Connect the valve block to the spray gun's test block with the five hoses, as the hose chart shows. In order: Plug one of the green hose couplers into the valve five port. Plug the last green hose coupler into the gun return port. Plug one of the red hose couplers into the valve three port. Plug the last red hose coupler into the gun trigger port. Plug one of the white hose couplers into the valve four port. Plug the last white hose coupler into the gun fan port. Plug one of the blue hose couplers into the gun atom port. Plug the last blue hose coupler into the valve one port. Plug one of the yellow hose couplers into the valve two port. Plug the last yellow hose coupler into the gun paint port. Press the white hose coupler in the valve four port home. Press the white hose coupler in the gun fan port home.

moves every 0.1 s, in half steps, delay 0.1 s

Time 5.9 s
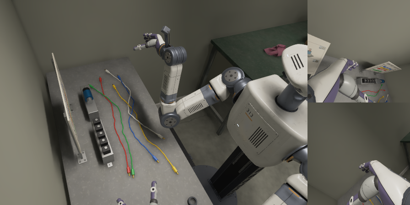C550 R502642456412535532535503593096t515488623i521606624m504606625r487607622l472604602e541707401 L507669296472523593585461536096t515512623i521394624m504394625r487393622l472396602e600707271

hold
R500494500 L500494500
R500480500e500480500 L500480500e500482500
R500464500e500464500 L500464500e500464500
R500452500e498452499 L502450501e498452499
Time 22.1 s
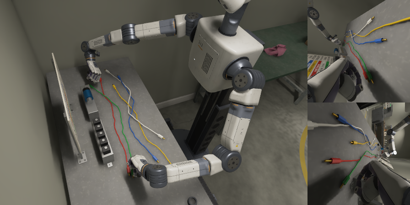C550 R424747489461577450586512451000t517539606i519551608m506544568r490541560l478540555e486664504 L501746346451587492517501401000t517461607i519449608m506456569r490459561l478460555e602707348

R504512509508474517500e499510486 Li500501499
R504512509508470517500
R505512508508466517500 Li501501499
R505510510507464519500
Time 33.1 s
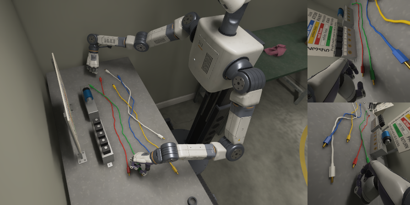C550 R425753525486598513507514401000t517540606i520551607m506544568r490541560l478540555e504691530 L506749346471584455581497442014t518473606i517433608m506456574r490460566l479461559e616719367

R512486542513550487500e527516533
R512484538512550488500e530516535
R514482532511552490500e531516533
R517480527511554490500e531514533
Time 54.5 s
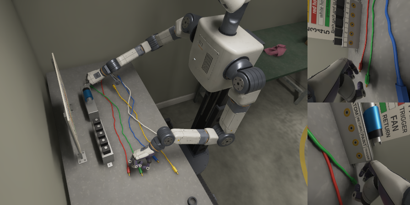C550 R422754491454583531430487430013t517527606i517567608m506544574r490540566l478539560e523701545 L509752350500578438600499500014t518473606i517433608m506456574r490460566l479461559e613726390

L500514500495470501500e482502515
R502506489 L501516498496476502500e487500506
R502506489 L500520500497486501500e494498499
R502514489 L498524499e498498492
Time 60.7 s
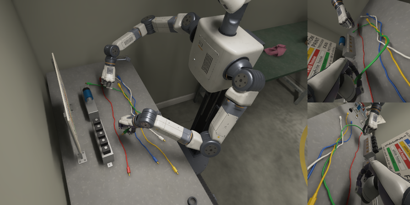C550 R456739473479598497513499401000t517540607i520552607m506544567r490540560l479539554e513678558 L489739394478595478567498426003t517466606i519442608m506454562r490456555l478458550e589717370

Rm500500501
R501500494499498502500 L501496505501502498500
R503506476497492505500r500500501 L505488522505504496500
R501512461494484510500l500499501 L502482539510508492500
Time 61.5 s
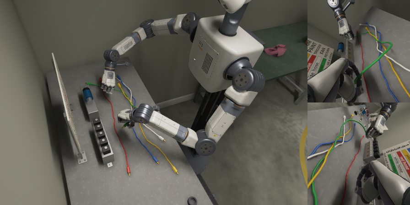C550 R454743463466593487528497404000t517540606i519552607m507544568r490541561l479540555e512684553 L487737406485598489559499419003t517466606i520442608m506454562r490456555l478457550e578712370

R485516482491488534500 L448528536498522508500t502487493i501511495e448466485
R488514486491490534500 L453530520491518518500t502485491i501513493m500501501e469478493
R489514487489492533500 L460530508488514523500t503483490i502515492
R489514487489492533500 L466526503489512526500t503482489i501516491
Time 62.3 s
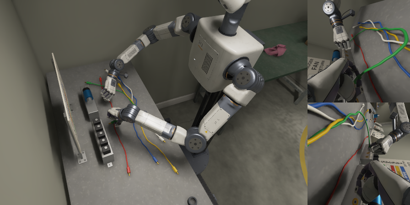C550 R447748456432567469541499409000t517540606i519552607m507544568r490541561l479540555e519693551 L469747412462591483542500409002t516466606i519442608m506455563r490457556l478458551e571708370

R486514492496498514500 L481518493495502511500t503485491i502513493m500499499r500500499l500499499
R488512493497500510500 L487514494498500508500t502489494i502509496
R493508496498500503500 L492506498t501490494i500508496
Lt502490495i498508496
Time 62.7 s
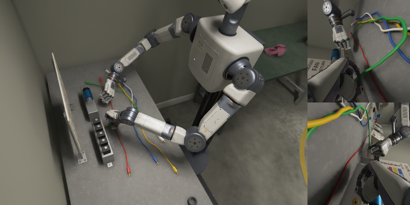C550 R444750454427559467542500409000t517540606i519552607m507544568r490541561l479540555e521697548 L465751411455587480541500409003t517466606i521443608m506454562r490457556l478458550e571709371

hold
hold
hold
hold
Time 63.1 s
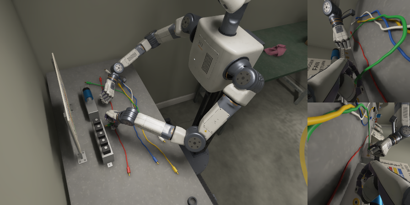C550 R444750454427559466542500409000t517540606i519552607m507544568r490541561l479540555e521697548 L465751411455587480541500409003t517466607i519442608m506454562r490457555l478457550e571709371

hold
R499498502 L501500503
hold
hold
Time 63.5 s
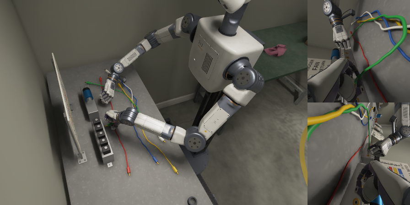C550 R444750454427559466542500409000t517540606i519552607m507544568r490541561l479540555e521697549 L465751411455587480541500409003t517466607i519442608m506454562r490457555l478457550e571709371

hold
hold
hold
hold
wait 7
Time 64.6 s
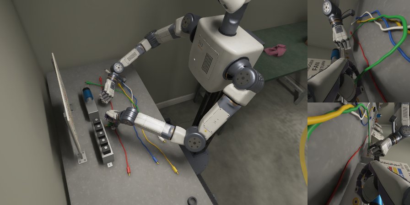C550 R444750454427559466542500409000t517540606i519552607m507544568r490541561l479540555e521697549 L465751411455587480541500409003t517466607i519442608m506454562r490457555l478457550e571709371

hold
L494498499499498502500
L490498497498498503500
L489498495498498503500
L490500497
L492498498
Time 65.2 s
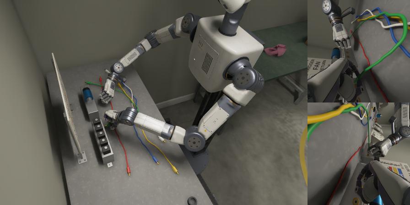C550 R444750454427559466542500409000t517540606i519552607m507544568r490541561l479540555e521697549 L463750411454586479542500409003t517466607i519442608m506454562r490457555l478457550e570708372

L492498498
L491500495502500501500
L491500495503500502500
L490500494505500503500t502488493i501509496l500501501
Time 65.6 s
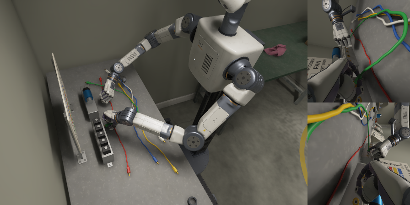C550 R444750454427559466542500409000t517540606i519552607m507544568r490541561l479540555e521697549 L462750410454586479542501409003t518466607i519442608m506454562r490457555l478457550e569708372

L486500492505498503500t502486492i501511495m500501501
L486500492495498497500t502485491i502512494
L487500490485500493500t501483491i503514492l501500500
L489500491494500499500t501482490i503516490
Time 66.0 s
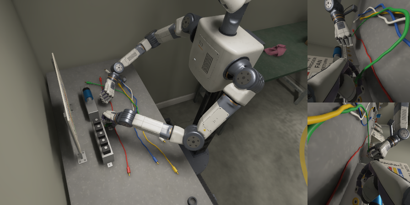C550 R444750455427559466542500409000t517540606i519552607m507544568r490541561l479540555e521697549 L460750409454586478542500409002t520466606i521442608m506455563r490457555l478458551e567707372

R500502500 L493500496509500505500t501481488i501518488
L498498496507498504500
L500498496500498500500
L499498497497500498500t501481489
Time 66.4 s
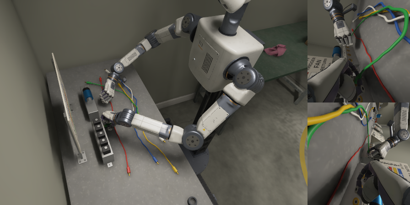C550 R444750455427559466542500409000t517540606i519552607m507544568r490541561l479540555e521697549 L460750409453586480542501409002t519465606i518442608m506455563r490457555l478458551e568707372

L499498497
Ri501500500
hold
hold
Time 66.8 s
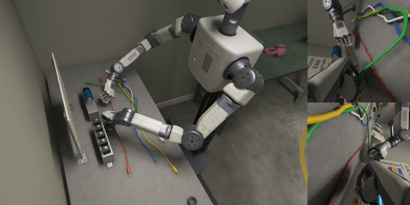C550 R444750455427559466542500409000t517540606i520552607m507544568r490541561l479540555e521697549 L460750409454586479542500409002t519465606i518442608m506455563r490457555l478458551e567707372

Ri500499500 Lt500490495i502510495
Lt501500500i500501500
Lt500502500i500498500
Lt500504500i499496500
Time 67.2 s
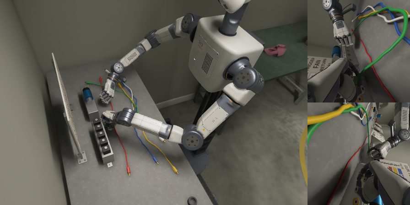C550 R444750455427559466542500409000t517540606i520552607m507544568r490541561l479540555e521697549 L460750409454586479542500409004t519467606i518440609m506455563r490457555l478458551e567707372

Lt500504500i500496499
Lt500503501
Lt500502500
Lt500499499
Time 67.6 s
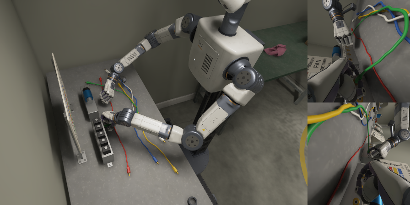C550 R444750455427559466542500409000t517540606i520552607m507544568r490541561l479540555e521697549 L460750409454586479542500409009t519471607i518437608m506455563r490457555l478458551e567707372

L509502505
L522504514
Ri500498499 L525504513499502502500i499499500m500501503r500501502l500501501
L515502509t499500500
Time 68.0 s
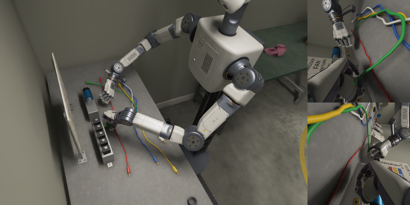C550 R444750454427559466542500409000t517540606i520552607m507544568r490541561l479540555e521697549 L463751411453586479542500409008t519469606i518437608m506456564r490457556l478458551e570709372

L503500502500500500500m500501505
Lt499500501m500500506r500503504l501501505
Lm500500506r500502506l500500504
Ri500499500 Lm500500505r500500504l500501503
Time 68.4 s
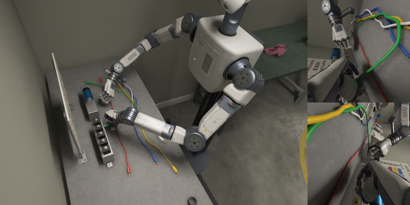C550 R444750454427559466542500409000t517540606i520552607m507544568r490541561l479540555e521697549 L464751411453586479542500409008t518470606i518436608m506457570r490460560l478460555e570709371

Lt499500500m500500502r500500503l501502503
L501500498m500500502r500500502l501502503
Lt500495500i501505500m500500502r500501504l501500504
Lt500495500
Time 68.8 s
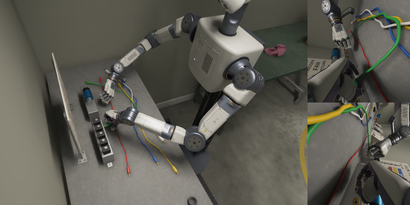C550 R444750455427559466542500409000t517540606i520552607m507544568r490541561l479540555e521697549 L464751411453586479542500409005t518468606i518438608m506457574r490460565l479461559e571709371

Li501505500
Lt499503500i500505500
Li500505500
Lt500503500i501505500
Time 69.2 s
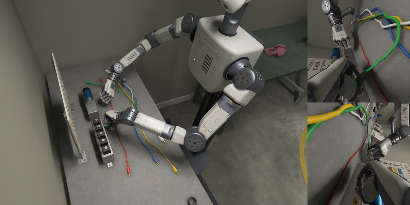C550 R444750455427559466542500409000t517540606i520552607m507544568r490541561l479540555e521697549 L464751411453586479542500409003t517469607i519444608m506457574r490460566l479461560e571709371

Li501505500
Lt501497499i501502499l500500499
Lt501490496i501508495m500500498r500499498l500500498
Lt502483491i503513490m500500497r500500497l500500497
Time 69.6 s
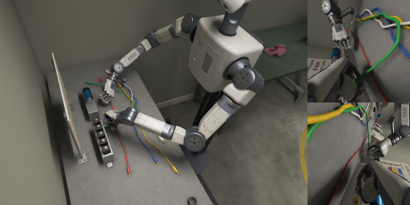C550 R444750455427559466542500409000t517540606i520552607m507544568r490541561l479540555e521697549 L464751411453586479542500409000t518467606i519447608m506457574r490460566l479461559e571709371

Lm500500497
L496498500502500501500t501486493i503513492m500500497r500500497l501500497
L494496499503500502500t501486493m500500497r500500497
L489496495507500504500m500500497l501499498
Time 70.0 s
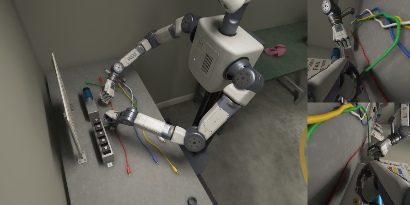C550 R444750455427559466542500409000t517540606i520552607m507544568r490541561l479540555e521697549 L463751411453586480542501409000t518465605i519448607m506457570r490460562l479460556e570709371

L486498492507500504500t501484491i503515490m500500497r500500497l500500498
L483500490509500505500t502482490i504517489m500500497l500500498
L481500489t502481489i504518488m500500497r500499497l500500498
L479498488496500500500m500500497l500499498
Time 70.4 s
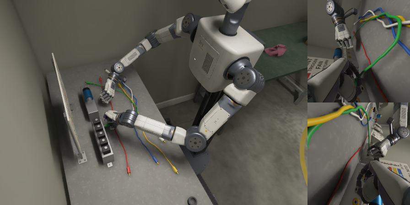C550 R445750455427559466542500409000t517540606i520552607m507544568r490541561l479540555e521697549 L463751411451586485541507409000t519464605i519448607m507457566r490460559l479460553e571709371

L478498486484500495500t502481490m500500497r500499498l500499498
L478498486477498491500m500499498
L482498491482498491500m500499498r499499499l500499499
R497502498 L485498491498500499500
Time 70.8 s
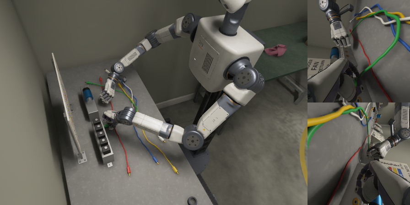C550 R444750455427559466542500409000t517540606i520552607m507544568r490541561l479540555e521697549 L462751410456586474541494409000t519464605i519448607m507456563r490459557l478459552e567707372

L487498490513500506500
L492496493m500499500r500499499
L496496495
hold
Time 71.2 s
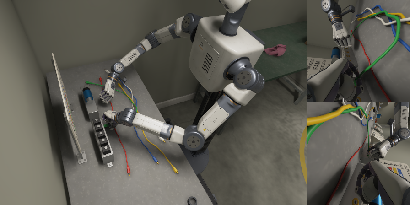C550 R444750454427559466542500409000t517540606i520552607m507544568r490541561l479540555e521697549 L462751410453586479541500409000t518464605i519448607m507455563r490458556l478458551e569708372

L495498497
hold
hold
hold
Rt501500499i500501500m500500501
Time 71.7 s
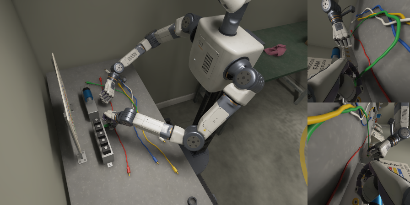C550 R444750454427559466542500409000t517540606i520552607m507544568r490541561l479540555e521697549 L462751410454586479541500409000t518464605i519448607m507455563r490458556l478458551e569708372

R500498500t500494500i499508501m500500503r500500502l500500502
R500496500t500487501i498515501m500500506r500501503l500500503
Rt500486501i498515501r500500504
Ri498509500r500500502
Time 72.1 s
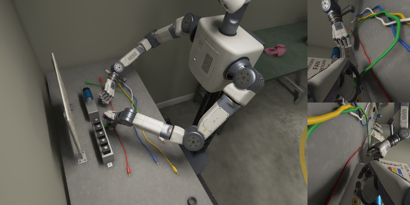C550 R444749455427559466542500409010t517530607i518565608m507544573r490541563l478540558e521696549 L462751410454586479541500409000t518464605i519448607m507455563r490458556l478458551e569708372

R498500499t500496499r500500502l500500502
Rr500499501
hold
Rr500499501l501499501
Rt500501500i500499499
hold
R497502501i500499500
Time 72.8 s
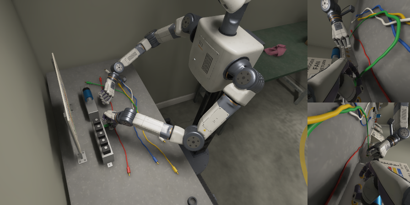C550 R444749454427559466542500409014t517526606i517567607m506544574r490540566l479539560e521696549 L462751410454586479541500409000t518464605i519448607m507455563r490458556l478458551e569708372

hold
hold
hold
R504482512500504496500
R507464527503508490500
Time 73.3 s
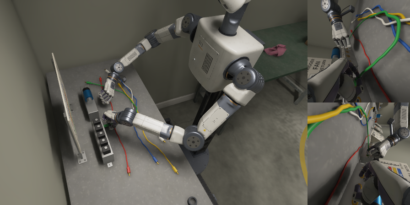C550 R444749455427560467542500409014t517527606i517567608m507544574r490540566l479539560e521695550 L462751410454586479541500409000t518464605i519448607m507455563r490458556l478458551e569708372

R496458545505514484500
R484468553506520478500
R469476558506524475500e484454526
R465484558504526474500
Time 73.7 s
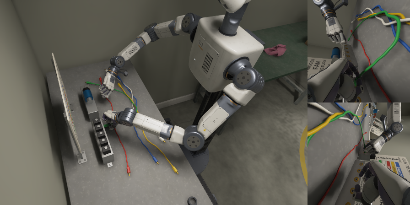C550 R443742465432569477531499405014t517527606i517567608m506544574r490540566l479539560e518685557 L462751410454586479541500409000t518464605i519448607m507455563r490458556l478458551e569708371

R461492560503528476500
R458498561503528480500
R452504564502530485500
R446510566502532489500
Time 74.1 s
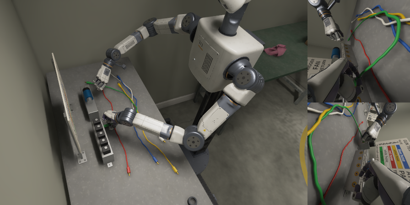C550 R435741478440580491511497401014t517527606i517567608m507544574r490540566l479539560e517681559 L462751410454586479541500409000t518464605i519448607m507455563r490458556l478458551e569708372

R443518566502536497500
R444524562503534502500
R445534556503532507500
R450540544505528508500
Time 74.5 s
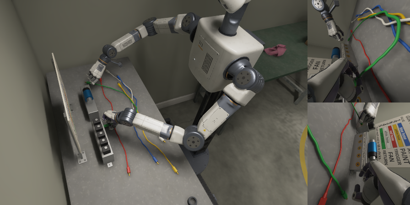C550 R424744492442581507487498401014t517527606i517567608m507544574r490540566l479539560e516682558 L462751410454586479541500409000t518464605i519448607m507455563r490458556l478458551e569708371

R461546530505520508500
R473542514504512505500
R486528503501506503500
hold
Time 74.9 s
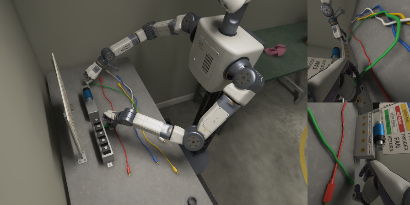C550 R417753498440579516474500403014t517527606i517567608m507544574r490540566l479539560e515687553 L462751410454586479541500409000t518464605i519448607m507455563r490458556l478458551e569708371

hold
hold
R500510500503492507500
R502518501505484510500
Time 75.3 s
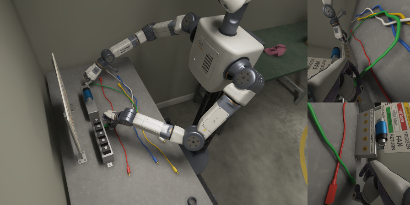C550 R416753497439578516474499403014t517527606i517567608m507544574r490540566l479539560e515687553 L462751410454586479541500409000t518464605i519448607m507455563r490458556l478458551e569708372

R503526502
R501526503501496503500
R501524498
R498518499
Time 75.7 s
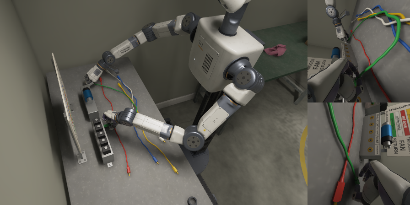C550 R417758498435575513481500402014t517527606i517567608m507544574r490540566l479539560e515688552 L462751410454586479541500409000t518464605i519448607m507455563r490458556l478458551e569708371

hold
hold
hold
Rt501504500i501495500
hold
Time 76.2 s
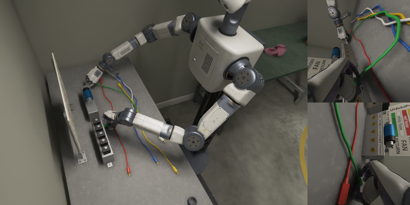C550 R417759498435575513480500402014t517527606i517567608m507544574r490540566l479539560e515688552 L462751410454586479541500409000t518464605i519448607m507455563r490458556l478458551e569708371

Rt500504500
Rt500503500i501495500
Ri500495500
Rt500498500
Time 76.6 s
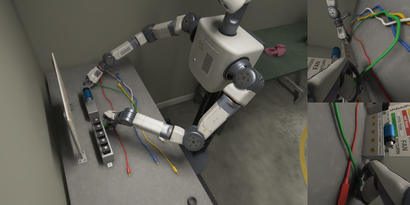C550 R417759497435575513481500402006t517531606i518561608m507544574r490540566l479539560e515688552 L462751410454586479541500409000t518464605i519448607m507455563r490458556l478458551e569708372

R499504502t500496500i500495500
Rt500502499i500497499l500500499
Rt501512496i502491495m500500498r500501498l500500498
Rt502520491i503486490m500500497r500500497l501500497
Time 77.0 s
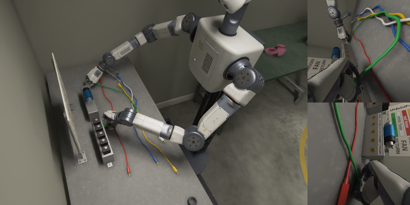C550 R417759497435575513481500402005t517531606i519557607m507544574r490540566l479539560e515688552 L462751410454586479541500409000t518464605i519448607m507455563r490458556l478458551e569708372

R499498502t502519490i503484489m500500497
R500490500t502520489i503482488m500500497r500500497l501500497
R498478499t502518490i503483489m500500497r500500497
R498464499t501513493i501487492m500500497l500500497
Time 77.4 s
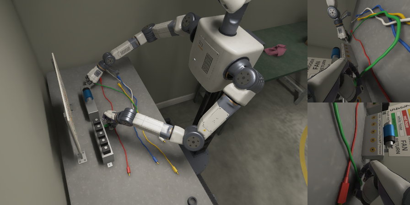C550 R417758498435575513481500402003t518533607i520558608m507544570r491540562l480539556e515687553 L462751410454586479541500409000t518464605i519448607m507455563r490458556l478458551e569708371

R498466499t501508496i501491495m500500497r500500497
R498480499m500500497l500500498
Rm500500497r499500497l500501498
Rm500500497r499501497
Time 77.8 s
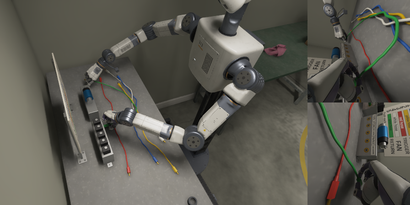C550 R417752498435575513481500402003t518533607i519558608m507544566r491540559l479539553e516685555 L462751410454586479541500409000t518464605i519448607m507455563r490458556l478458551e569708371

hold
Rt501508495m500501498l500501499
R511492502499496497500
R535476505498492492500r500502499l500501499
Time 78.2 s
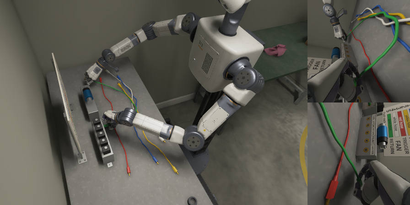C550 R417752498435575513481500402003t518533607i519558608m507544563r490541557l478540552e516685555 L462751410454586479541500409000t518464605i519448607m507455563r490458556l478458551e569708371

R555462505498486485500
R568454499498480476500
R574454486497476470500t501510494i501489493l500501500
R577460474498474468500t501512493i502487492
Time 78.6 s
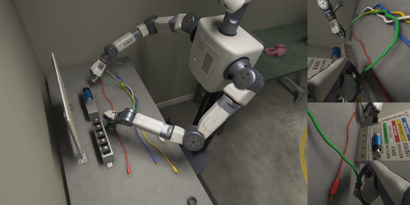C550 R429745498444583505492501400003t518533607i519558608m507545563r490542556l478541551e519676564 L462751410454586479541500409000t518464605i519448607m507455563r490458556l478458551e569708371

R576466460499472471500t501514492i503485491
R577474444500470477500t502516490i504484489
R573484430500470488500t502518489i504482488
R564494417500468500500i503483489e489508487
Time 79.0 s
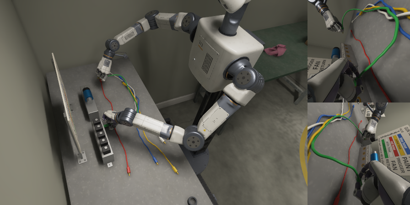C550 R447738486459591494515501401003t518533607i518557608m507545563r490543556l478542551e518673566 L462751410454586479541500409000t518464605i519448607m507455563r490458556l478458551e569708371

R548506410497468510500
R530518408494470517500t502519488i504482488
R509530412493474524500
R488538423491478527500
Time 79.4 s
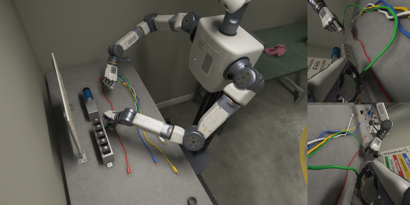C550 R454741468451586482535501406003t518533607i519557608m507545563r490543556l478542551e516680559 L462751410454586479541500409000t518464605i519448607m507455563r490458556l478458551e569708372

R471540436489484526500
R463540449489490522500t502517489i504484489r500501499
R462534463491496518500t502519488i504482488
R467528477495500511500
